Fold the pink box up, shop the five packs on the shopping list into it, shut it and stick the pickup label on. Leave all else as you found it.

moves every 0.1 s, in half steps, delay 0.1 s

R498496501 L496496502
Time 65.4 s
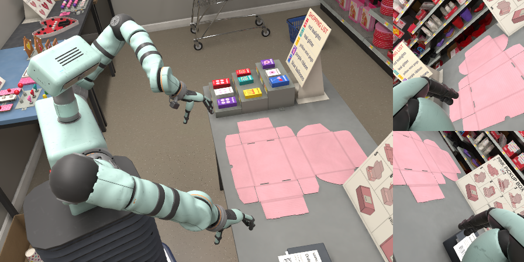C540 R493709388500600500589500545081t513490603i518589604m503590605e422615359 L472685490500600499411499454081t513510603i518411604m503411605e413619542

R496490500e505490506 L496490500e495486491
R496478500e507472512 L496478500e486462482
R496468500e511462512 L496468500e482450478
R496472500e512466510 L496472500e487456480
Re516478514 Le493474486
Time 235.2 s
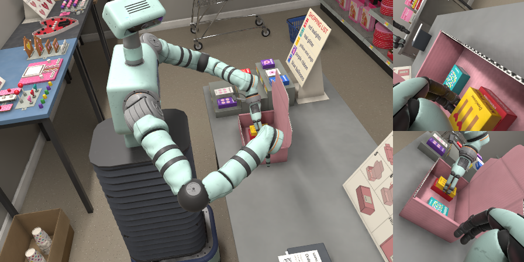C540 R530725475501600503529497596054t512506605i518572606m503572606e467689407 L529749544521598501494500600045t513490604i518433605m503432605e473704622

Lt501491500i500506500m500503500
Lt499500500i501500500m500499500
Lt499501500i500499500
Lt499501500i500498500m500498500
Lt500501500i500498500m500498500
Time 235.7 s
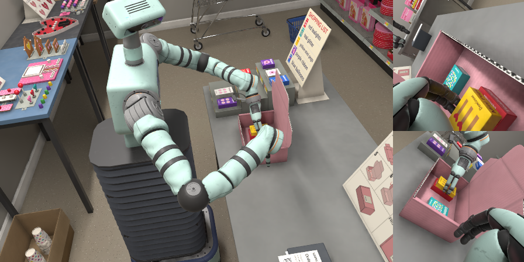C540 R530725475501600503529497596054t512506605i518572606m503572606e467689407 L529749544521598501494500600047t513491605i518432605m503431605e473704622

Lt500502500i500497500m500497500
Lt500507500i500492500m500492500
Lt500512500i500488500m500487500
Lt500513500i500489500m500487500
Li500493500
Li500496500
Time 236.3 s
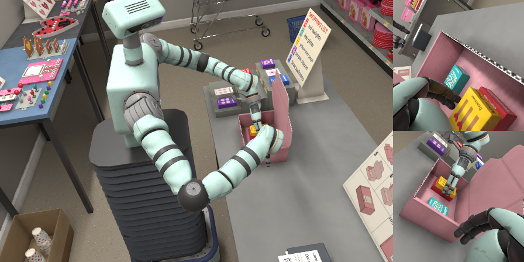C540 R530725475501600503529497596054t512506605i518572606m503572606e467689407 L529749544521598501495500600068t513501605i518420606m503420606e473704622

hold
L498486501
L498464501
L496438502
L497416504
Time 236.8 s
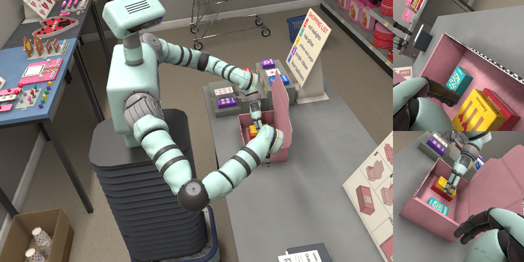C540 R530725475501600503529497596054t512506605i518572606m503572606e467689407 L529747544521598501495500600080t513507604i518414605m503414606e474703622

L498416517498494501500
L496430540497480504500
L494450557497470504500
L492468567496466502500
L492478570495466503500
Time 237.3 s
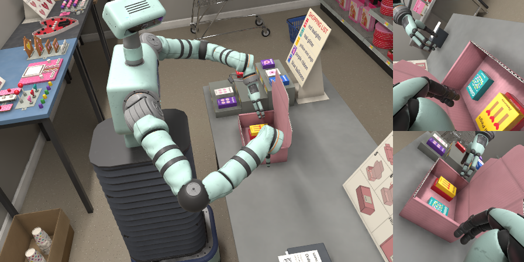C540 R530725475501600503529496596054t512506605i518572606m503572606e467689407 L529727551520598502481501598080t513507604i518414605m503414606e474692631

L493482569496466505500
L493482569496464505500e461488541
L493482569497464504500e460488539
L492482567497466504500
L492482567497466504500
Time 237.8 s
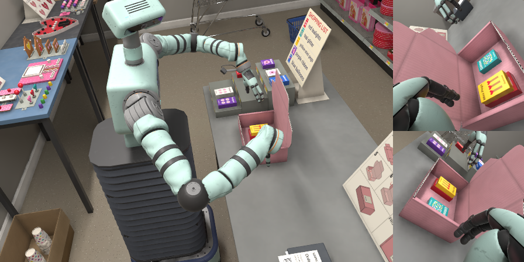C540 R530725475501600503529497596054t512506605i518572606m503572606e467689407 L527722570516599504450504586080t513507604i518414605m503414606e463688645

L493482569496464505500
L493482569496464505500
L493482569497464504500
L493480569497464504500
L495482568497466504500
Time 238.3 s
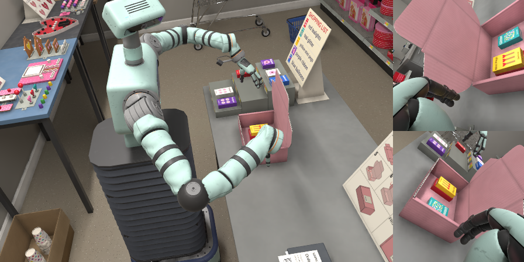C540 R530725475501600503529497596054t512506605i518572606m503572606e467689407 L525718589510599505423505564080t513507604i518414605m503414606e451681654

L499482571496466502500
L511486576496464502500
L527490581497464504500
L543494586497466504500
L555498587497468504500
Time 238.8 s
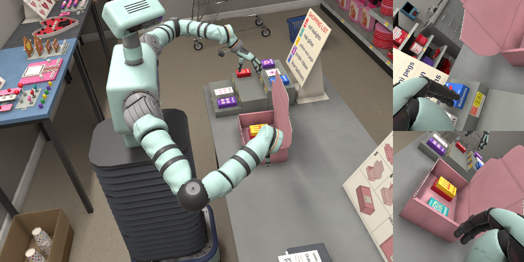C540 R530725475501600503529497596054t512506605i518572606m503572606e467689407 L527715608506600504408504538080t513507604i518414605m503414606e443673659

L559500586497470504500
L561500585498470501500
L559500582498470501500
L554500578498472501500
L548500565500478500500
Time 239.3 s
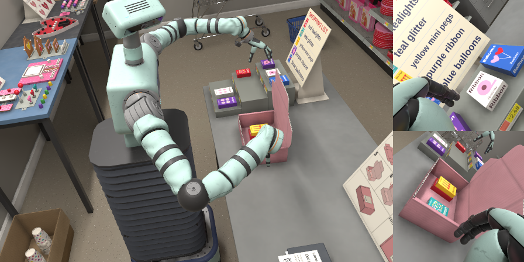C540 R530725475501600503529497596054t512506605i518572606m503572606e467689407 L544715634501600501400501506080t513507604i518414605m503414606e449674656

L536498547501484502500
L520498530503488501500
hold
hold
hold
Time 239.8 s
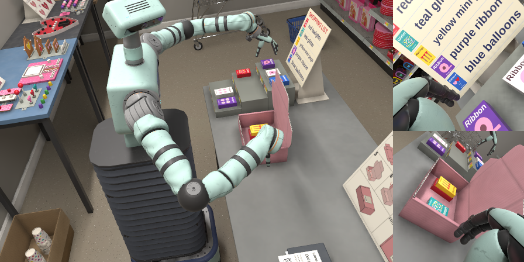C540 R530725475501600503529497596054t512506605i518572606m503572606e467689407 L552715646500600500400500492080t513507604i518414605m503414606e455675653

hold
hold
hold
L501496497
hold
hold
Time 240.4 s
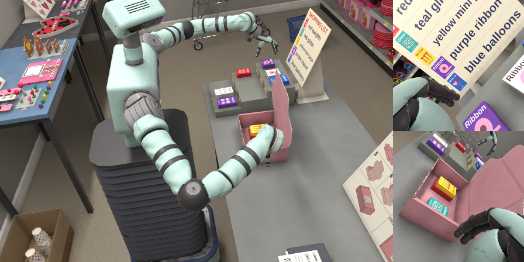C540 R530725475501600503529497596054t512506605i518572606m503572606e467689407 L552715645500600501400500492080t513507604i518414605m503414606e456675653

hold
L502516499497500499500
L506534499
L506540499
L502540499
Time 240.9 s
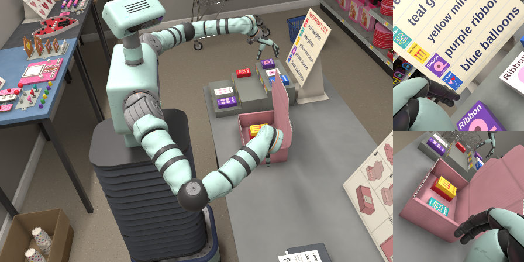C540 R530725475501600503529497596054t512506605i518572606m503572606e467689407 L553720645500600500400500492080t513507604i518414605m503414606e456678652

L500536500
L498530501
L497516499
hold
L497498499
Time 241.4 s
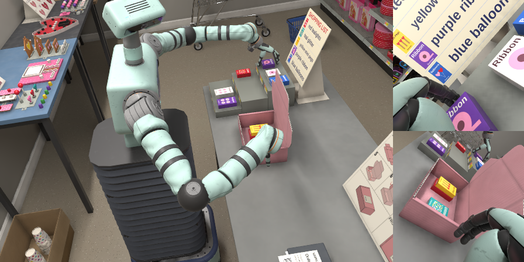C540 R530725475501600503529497596054t512506605i518572606m503572606e467689407 L554729645500600500400500492080t513507604i518414605m503414606e457682650

hold
L497496499
hold
hold
L496494500
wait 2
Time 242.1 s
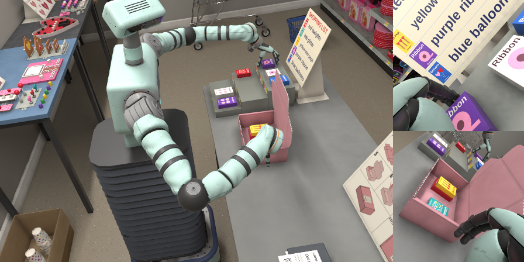C540 R530725475501600503529497596054t512506605i518572606m503572606e467689407 L554729645500600500400500492080t513507604i518414605m503414606e457682651

hold
Lt500495500i500503500m500504500
hold
Lt500495500i500503500m500504500
Lt500496500i500503500m500505500
Lt500495500i500504500
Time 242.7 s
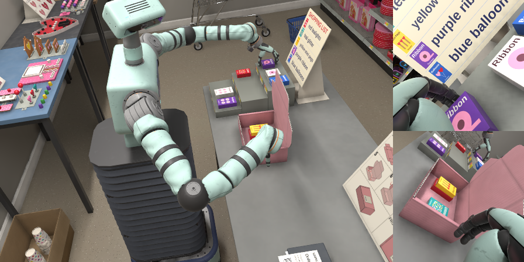C540 R530725475501600503529497596054t512506605i518572606m503572606e467689407 L554728645500600500400500492071t513502605i518418606m503418605e457682651

Lt500495500m500505500
Lt500495500i500503500m500505500
Lt500495500i500503500m500505500
Lt500495500i500503500m500505500
Lt500501500i500503500m500500499
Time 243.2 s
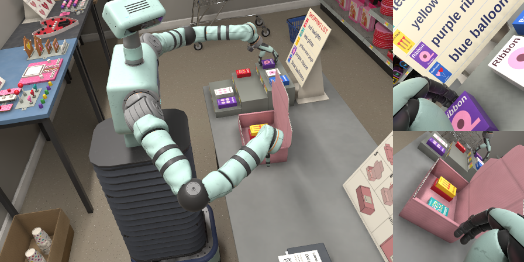C540 R530725475501600503529497596054t512506605i518572606m503572606e467689407 L554728645500600500400500492059t513495605i518424606m503425606e457682651

Li500503500
Li500503500m500499500
Lt500499500i500499500m500500501
Lt500492500i500502500m500503500
Lt500485500i500506500m500505500
Lt500482499i500510500m500506499
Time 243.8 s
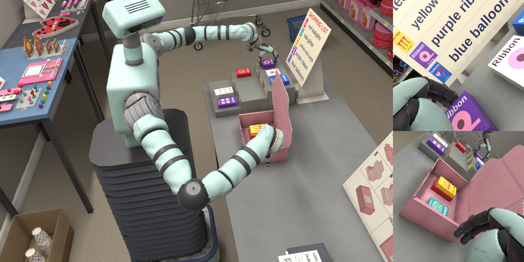C540 R530725475501600503529497596054t512506605i518572606m503572606e467689407 L554728645500600500400500492058t513496605i518425606m503425605e457682651

L499484498t500484499i500510500m500506499
L499462498i500512499m500508499
L491446491t501484498
L479440477
L463448456i499510500
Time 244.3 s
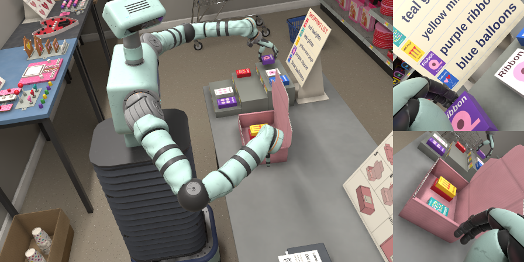C540 R530725475501600503529497596054t512506605i518572606m503572606e467689407 L553720644500600500400500492055t513494605i518427605m503427605e456679652

L444472432
L432490418
L430496415498502501500
L432496414
L431496412498502501500
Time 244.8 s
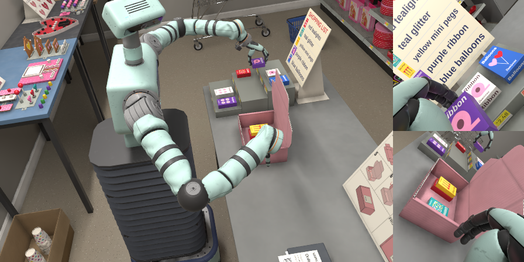C540 R530725475501600503529497596054t512506605i518572606m503572606e467689407 L537715624501600500400501492055t513494604i517427605m503427605e448674657

L438498408
L449502403
L466506398499502503500
L485510395
L498514393
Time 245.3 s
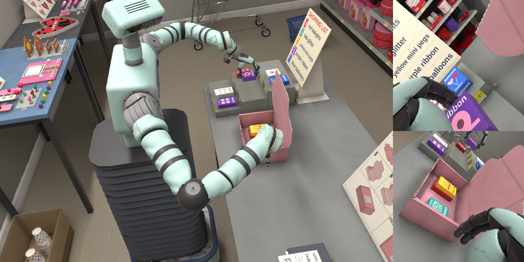C540 R530725475501600503529497596054t512506605i518572606m503572606e467689407 L525716598500600500400500493055t513494604i517427605m503427605e451676655

L504514392
L504514392497502499500
L504516392
L505516393
L503514394
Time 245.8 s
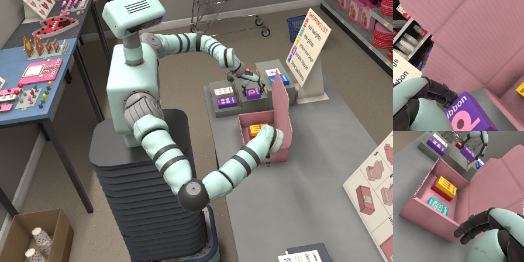C540 R530725475501600503529497596054t512506605i518572606m503572606e467689407 L526721568500600499400500494055t513494604i517427605m503427605e472686638

L503514394
L505516393
L504516396
L504514396
L505518398
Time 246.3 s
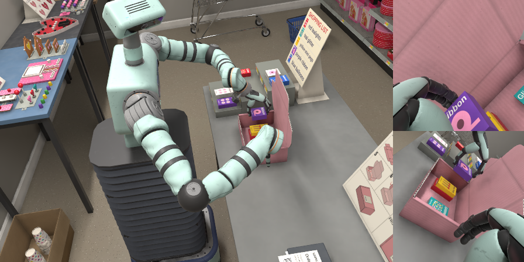C540 R530725475501600503529497596054t512506605i518572606m503572606e467689407 L529727538500600499400500494055t513494604i517427605m503427605e486691612

L505524402499502498500
L503538424
L501556459
L502566487
L503560501
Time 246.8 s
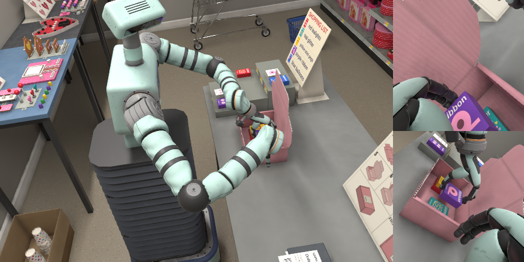C540 R530725475501600503529497596054t512506605i518572606m503572606e467689407 L530738518500600500400500495055t513494604i517427605m503427605e488695590

L500548504
L497536504
L497522504
hold
hold
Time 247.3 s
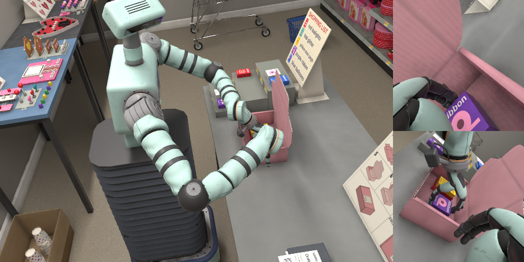C540 R530725475501600503529497596054t512506605i518572606m503572606e467689407 L531749518500600499400500495055t513494604i517427605m503427605e485701589

hold
hold
hold
L497498504
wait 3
L499498503t500492500i500505500m500503500
Lt501500500i500501500m500501500
Lt500501500i500499500m500499500
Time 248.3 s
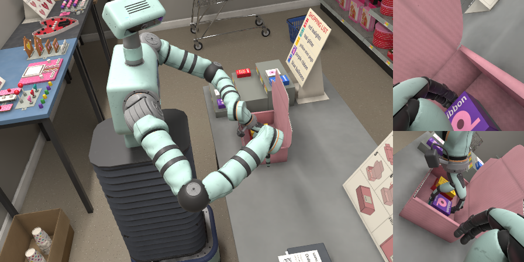C540 R530725475501600503529497596054t512506605i518572606m503572606e467689407 L531749518500600499400500495056t513494604i517427605m503427605e485701590

Lt500501500i500498500m500498500
Lt500501500i500498500m500497500
Lt500502500i500497500m500497500
Lt500508500i500493500m500493500
Lt500507500i500494500m500495500
Lt500504500i500497500
hold
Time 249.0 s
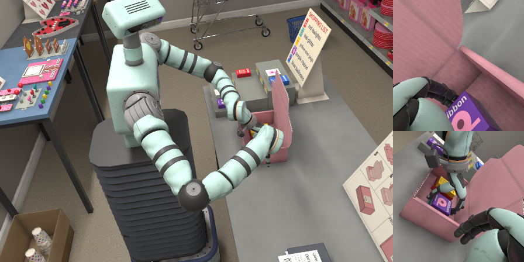C540 R530725475501600503529497596054t512506605i518572606m503572606e467689407 L531749518500600499400500495072t513503604i517418606m503419605e485701590

L496484502
L496462502
L499438503e514474501
L499416503e519462501
L496416518502508499500
